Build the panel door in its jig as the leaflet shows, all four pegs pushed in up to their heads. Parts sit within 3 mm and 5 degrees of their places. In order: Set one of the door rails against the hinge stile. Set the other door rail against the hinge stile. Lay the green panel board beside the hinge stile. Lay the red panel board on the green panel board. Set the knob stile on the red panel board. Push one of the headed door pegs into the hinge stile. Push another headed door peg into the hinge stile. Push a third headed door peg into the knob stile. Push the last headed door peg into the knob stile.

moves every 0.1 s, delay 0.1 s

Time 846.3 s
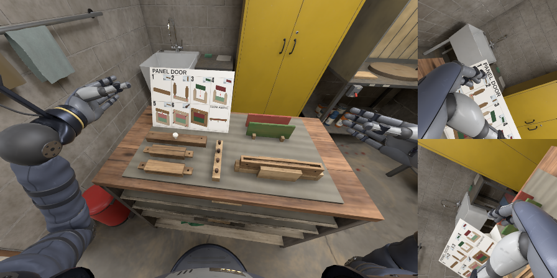C547 R585550312417494556552531580096t515488623i521606624m504606625r487607622l472604602e600622245 L438543342570492571569480430096t515512623i521394624m504394625r487393622l472396602e406618267 E500547

hold
R500498500 L500498500
R500493500e500493500 L500493500e500493500
R500486500e499486499 L500486500e500486499
R500480499e500480500 L500480500e500480500
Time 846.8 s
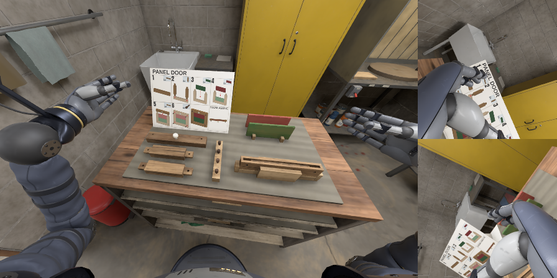C547 R585549312417494556552531580096t515488623i521606624m504606625r487607622l472604602e600622245 L438543342570492571569480430096t515512623i521394624m504394625r487393622l472396602e406618267 E500547

R500475499e504477502 L500475499e499476504
R500474500e505475503 L500474500e498475505
R500477501e502478501 L500477500e499478502
R500480500e500480500 L500480500e501480499
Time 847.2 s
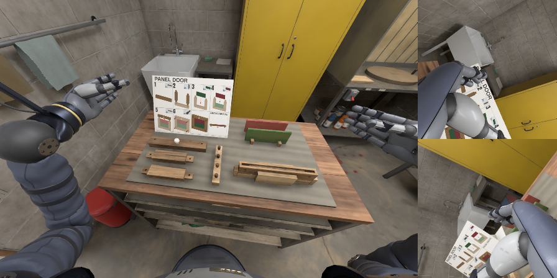C547 R585548312417495556552531580096t515488623i521606624m504606625r487607622l472604602e601621246 L438541342570492571569480430096t515512623i521394624m504394625r487393622l472396602e405616269 E500547

R500480500e499480499 L500480500e501481499
R500479499e500479500 L500479500e500479500
R500479500e500480500 L500480500e500480499
R500480500e499480500 L500480500e500480499
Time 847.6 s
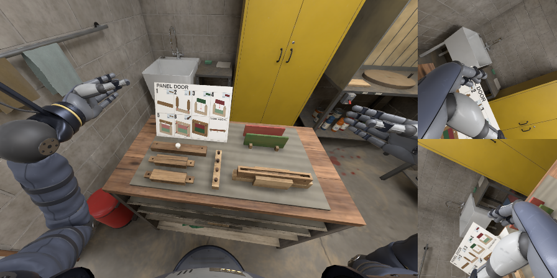C547 R586548312417495556552531580096t515488623i521606624m504606625r487607622l472604602e601622246 L439541342570492571569480430096t515512623i521394624m504394625r487393622l472396602e405618269 E500547

R500480500e499480500 L500479500e500480500
R500480500e500480500 L500479499e500480500
R500481500e498481499 L500482499e501482498
R500486500e493485497 L500487500e502485492
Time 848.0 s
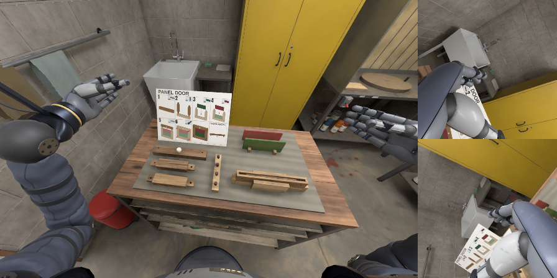C547 R586548312417495556552531580096t515488623i521606624m504606625r487607622l472604602e601621246 L439542342570492571569480430096t515512623i521394624m504394625r487393622l472396602e405617269 E500547

R500493500e494492497 L500493500e502492493
hold
hold
hold
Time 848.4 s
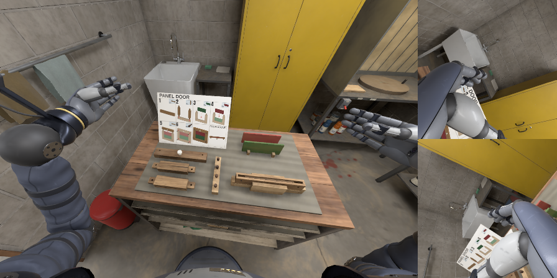C547 R586550312417494556552531580096t515488623i521606624m504606625r487607622l472604602e599622245 L439543342570492571569480430096t515512623i521394624m504394625r487393622l472396602e406618267 E500547

hold
hold
B494500505
B480500517
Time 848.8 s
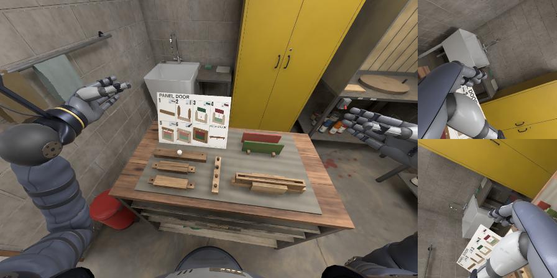C547 R586550312417495556552531580096t515488623i521606624m504606625r487607622l472604602e599622245 L439543342570492571569480430096t515512623i521394624m504394625r487393622l472396602e406618266 E500547

B465499529
R498497492 L498497492 B459499534
L497496491 B463499530
B476500519
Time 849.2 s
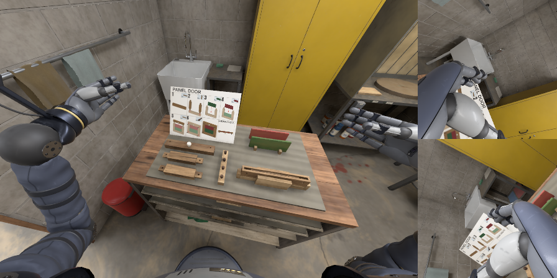C547 R585549313417494556552530580096t515488623i521606624m504606625r487607622l472604602e600623248 L438543343570491571569480430096t515512623i521394624m504394625r487393622l472396602e406618269 E500547

R503503507 L503502508
hold
hold
hold
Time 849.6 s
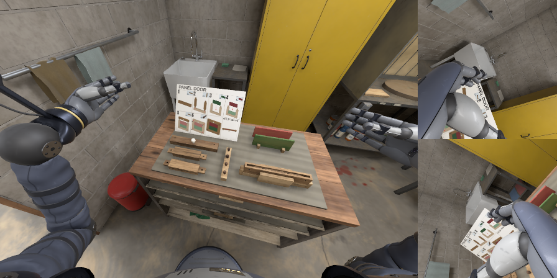C547 R585550312417495556552532580096t515488623i521606624m504606625r487607622l472604602e599622243 L438543342570492571569479431096t515512623i521394624m504394625r487393622l472396602e405618265 E500547

hold
hold
hold
L501502504
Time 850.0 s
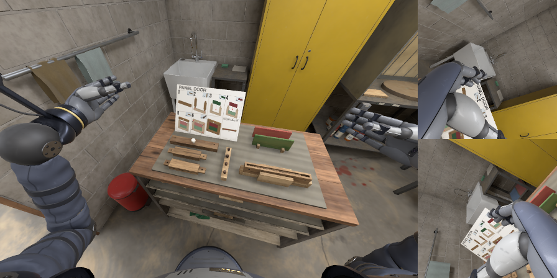C547 R586549312417494556552531580096t515488623i521606624m504606625r487607622l472604602e600622246 L438543342570491571569480430096t515512623i521394624m504394625r487393622l472396602e406618268 E500547

hold
R499499499
R499499497 E496499
E487498
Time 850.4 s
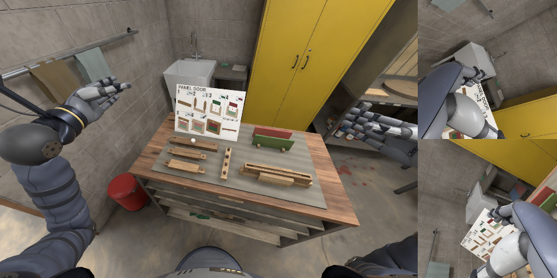C547 R585550312417494556552531580096t515488623i521606624m504606625r487607622l472604602e600622246 L438543342569491572569480431096t515512623i521394624m504394625r487393622l472396602e406618267 E499547

E479497
E482497
hold
hold
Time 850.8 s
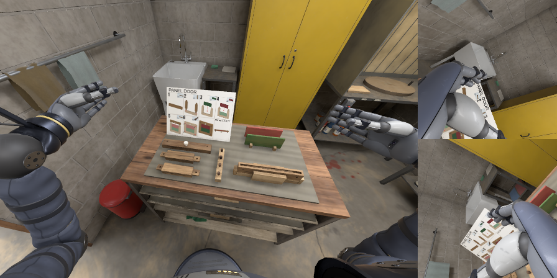C546 R579550318413495550546531583096t515488623i521606624m504606625r487607622l472604602e598623252 L431543337564492576574480436096t515512623i521394624m504394625r487393622l472396602e403618260 E496546

hold
hold
hold
hold
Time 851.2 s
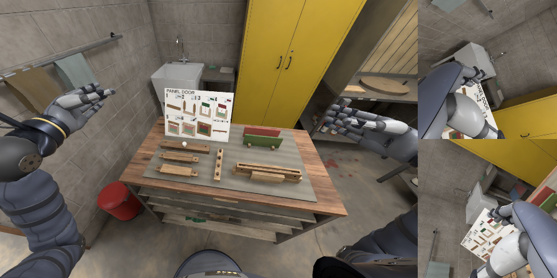C546 R579550319413494549545531584096t515488623i521606624m504606625r487607622l472604602e598623253 L430543337564492577574480436096t515512623i521394624m504394625r487393622l472396602e403618259 E495546

hold
R499499500
R497498501500499502500
R494496503501497505500
R491494505501495507500e499500502
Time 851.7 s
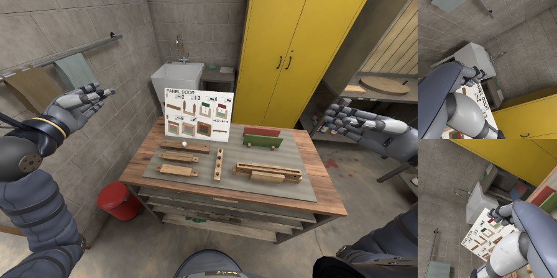C546 R578549319413493548544532584096t515488623i521606624m504606625r487607622l472604602e597623254 L430543337564492577574480436096t515512623i521394624m504394625r487393622l472396602e403618259 E495546

R487492506500494510500e501499501
R484490506500492513500e499500503
R481487507500490515500e497501506
R478486508499489518500e496500507
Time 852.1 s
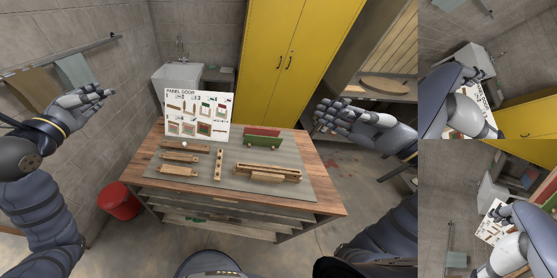C546 R571545321410477538528537588096t515488623i521606624m504606625r487607622l472604602e597623255 L430543337564492577574480436096t515512623i521394624m504394625r487393622l472396602e403618259 E495546

R477485508498487521500e495500507
R476484509496485523500e496501507
R474483509495483525500e496500508
R474483509492482527500e494501509
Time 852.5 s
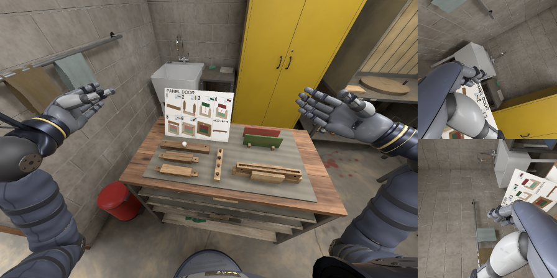C546 R562538324414454524501545589096t515488623i521606624m504606625r487607622l472604602e596623258 L430543337564492577574480436096t515512623i521394624m504394625r487393622l472396602e403618259 E495546

R474483510489480529500e494501509
R474484511487478531500e494500510
R474486513484477532500e493501510
R474489515480476532500e493500510
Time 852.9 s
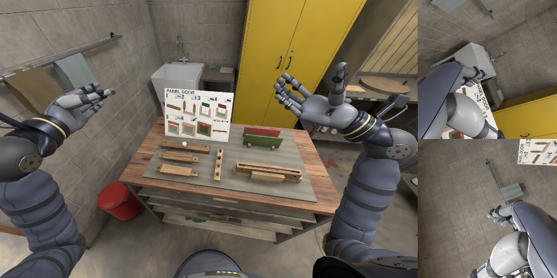C546 R550528329441420510448547571096t515488623i521606624m504606625r487607622l472604602e592623263 L430543337564492577574480436096t515512623i521394624m504394625r487393622l472396602e403618259 E495546

R473494518477474532500e493500510
R472499522474474532500e493500510
R470504525471473532500e492500510
R466512526469473531500e492499510
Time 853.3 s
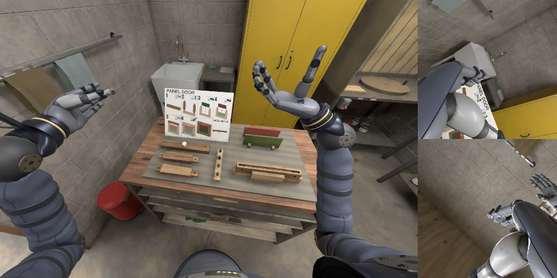C546 R540525338479406528408529528096t515488623i521606624m504606625r487607622l472604602e588623268 L430543337564492577574480436096t515512623i521394624m504394625r487393622l472396602e403618259 E495546

R462520527466473530500e493499510
R458527527464473529500e494498511
R454533526462473528500e493497512
R450537524458473529500e491496515
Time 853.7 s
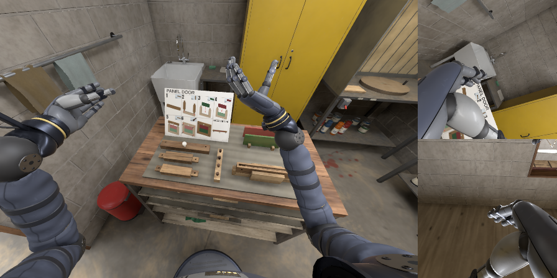C546 R526534350498423564401491487096t515488623i521606624m504606625r487607622l472604602e585623272 L430543337564492577574480436096t515512623i521394624m504394625r487393622l472396602e403618259 E495546

R448537521455472532500e490494519
R448536517454473532500e489492522
R450534512455475532500e489490524
R451535507456478530500e489489524
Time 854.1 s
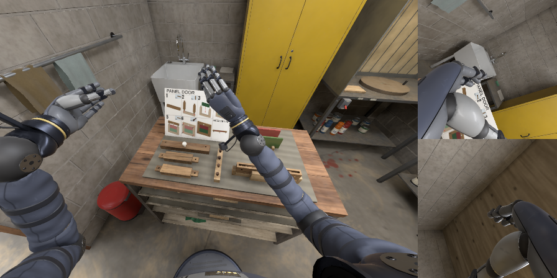C546 R500554361485484598434428478096t515488623i521606624m504606625r487607622l472604602e578620282 L430543337564492577574480436096t515512623i521394624m504394625r487393622l472396602e403618259 E495546

R453537502457482527500e489488523
R455539497457486524500e489488521
R458541493458489521500e489487520
R461541490460493519500e489487519
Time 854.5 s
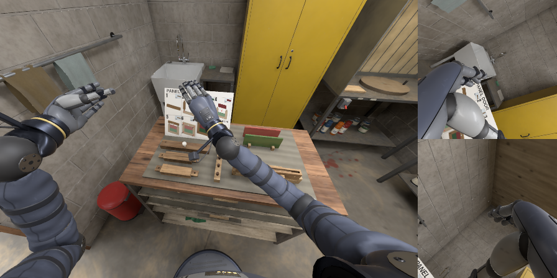C546 R480571361460530587466407516096t515488623i521606624m504606625r487607622l472604602e574617288 L430543337564492577574480436096t515512623i521394624m504394625r487393622l472396602e403618259 E495546

R466542487462497516500e489487518
R473542486465500513500e490487517
R478540485468502510500e491488515
R484538485471504507500e491488514
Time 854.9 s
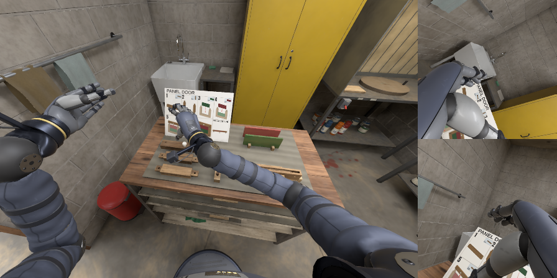C546 R465591355444560557486425564096t515488623i521606624m504606625r487607622l472604602e569612296 L430544337564492577574480436096t515512623i521394624m504394625r487393622l472396602e403618259 E495546

R489536485474507505500e492488513
R493534486477508504500e492489512
R496530488481509502500e493490510
R499526490484509501500e493490509
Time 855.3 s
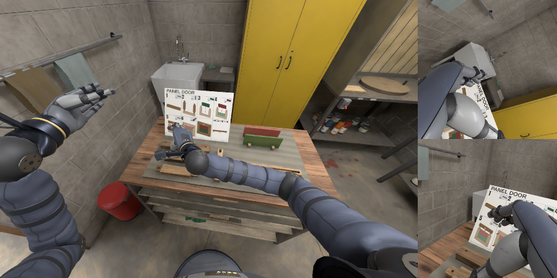C546 R459609347442574534501459591096t515488623i521606624m504606625r487607622l472604602e564606302 L430543337564492577574480436096t515512623i521394624m504394625r487393622l472396602e403618259 E495546

R501522491487508500500e495491508
R503519492489507499500e496493506
R503514494492506499500e496494505
R503511496494505500500e497495504
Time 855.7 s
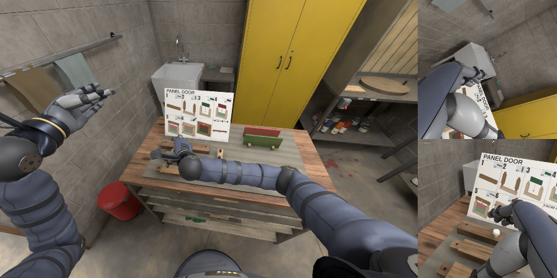C546 R460618343445579527511475596096t515488623i521606624m504606625r487607622l472604602e563604304 L430543337564492577574480436096t515512623i521394624m504394625r487393622l472396602e403618259 E495546

R503508497496504500500e498497503
R502504499498502499500
hold
hold
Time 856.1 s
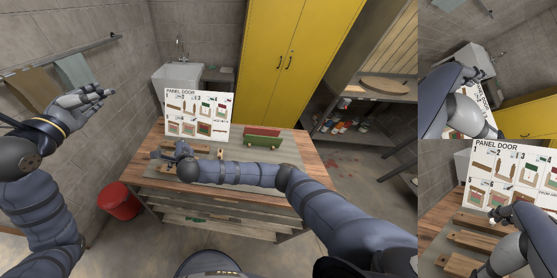C546 R461622342448581525516481597096t515488623i521606624m504606625r487607622l472604602e562602306 L430543337564492577574480436096t515512623i521394624m504394625r487393622l472396602e403618259 E495546

R500502500t500501500i500499500m500499500r500499500 L500502501500501501500t500499500i500501500m500501500r500501500
R501514504t500509501i500491501m500491500r500491500l500493504 L501514505500505506500t500491501i500509501m500509500r500509500l500507504
R502527509t500512501i500487501m500488500r500488500l500491505 L501527510500509511500t500488501i500513501m500512500r500512500l500509505
R502531511t500514501i500486501m500488500r500488500l501491504e504507494 L501533512500510513500t500486501i500514501m500512500r500512500l501509504
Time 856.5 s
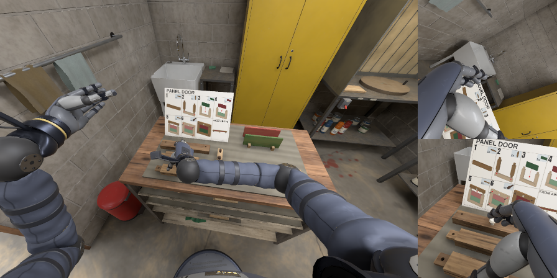C546 R461626343448582525516481597091t515494624i521599625m504601625r488601622l472601604e562604304 L430548338568496573572484432091t515506624i521401625m504399625r488399622l472399604e401620253 E495546

R502527510t500506500i500495500m500495500r500495500e503505495 L502534512500511514500t500494500i500505500m500505500r500505500
R501516506t500505500i500496500m500495500r500495500l500498501e502503497 L503534512500511514500t500495500i500504500m500505500r500505500l500502501
R501506502t500504500i500499500m500499500r500496500l500497502 L502534512500511514500t500496500i500501500m500501500r500504500l500503501
Rt500515500i500493500m500496500 L502533512500511514500t500485500i500507500m500504500
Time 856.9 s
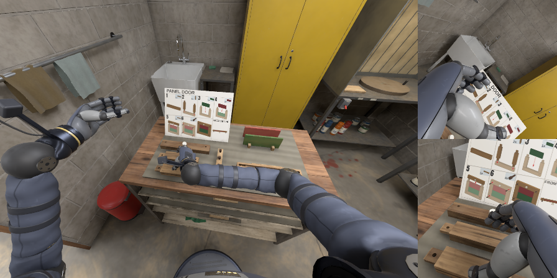C546 R462635347448582525516481597073t515503624i521590626m504592625r488592622l473594607e563606303 L431561343577509563563497422073t515497624i521410626m504408625r488407622l473406607e397620244 E495546

Rt500503500i500499500m500499500 L502533512499511514500t500496500i500501500m500501500
Rt500497500m500498500 L502533513499510514500t500503500m500502500r500501500l500502501
L503533513500510514500l500502501
Rm500499500 L503533512500511514500l500501500
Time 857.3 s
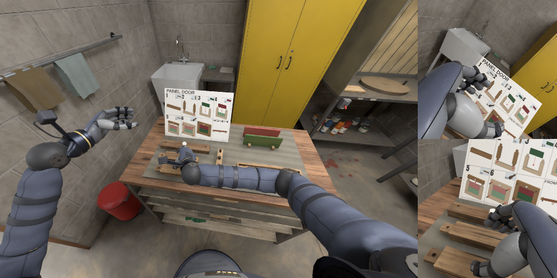C546 R462636347448581525516481597066t515508625i521588626m504589625r488589622l473591609e563606303 L433579349583529547547509412065t515492625i521412626m504411625r488411622l473410609e388613240 E495546

Rm500499500 L503533512500511514500l500499500
L503532513500511514500
L504533513500511515500l500500501
L504533512500511515500l500501500
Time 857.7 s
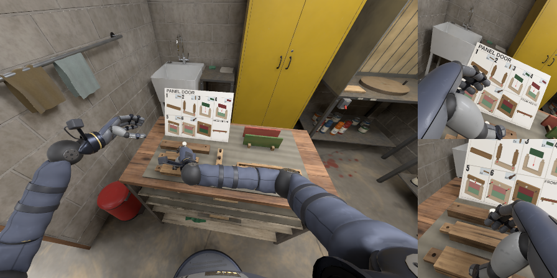C546 R462636347448581525516481597068t515506625i521588626m504589625r488589622l473591609e563606303 L434592353583544535531516406067t515494625i521412626m504411625r488411622l472409609e385609242 E495546

L504533512500510514500l501500500
L504533512500510514500l500498499
L504533512500511514500
L504533513500511514500
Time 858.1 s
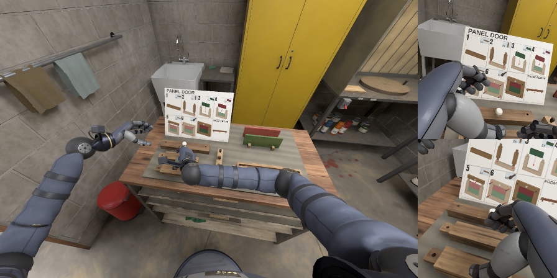C546 R462636347448581525516481597068t515506625i521588626m504588625r488589622l473591609e563606303 L436609359575564520508521403068t515494625i521412626m504411625r488411622l473411609e386607251 E495546

L505533513500511515500
L505533512499511515500l499497499
L505531511500510513500
L503519507500506508500
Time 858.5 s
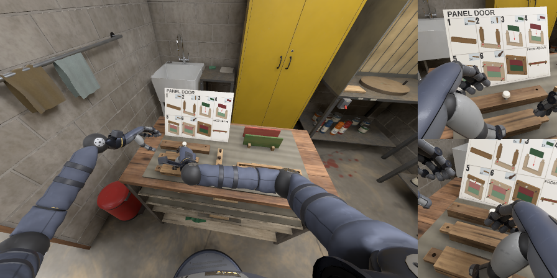C546 R462636347448582525516481597068t515506625i521588626m504588625r488589622l473591609e563606303 L437623363563577509489520403068t515494625i521412626m504411625r488411622l473413610e389607259 E495546

hold
hold
hold
hold
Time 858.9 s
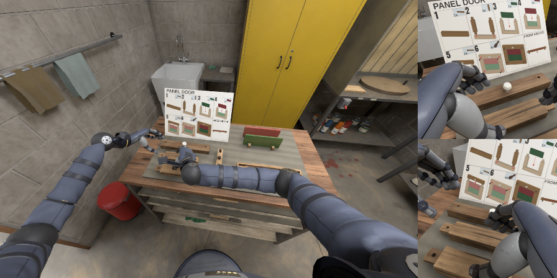C546 R462636347448581525516481597068t515506625i521588626m504588625r488589622l473591609e563606303 L437628365558581505483519403068t515494625i521412626m504411625r488411622l473412610e390607262 E495546

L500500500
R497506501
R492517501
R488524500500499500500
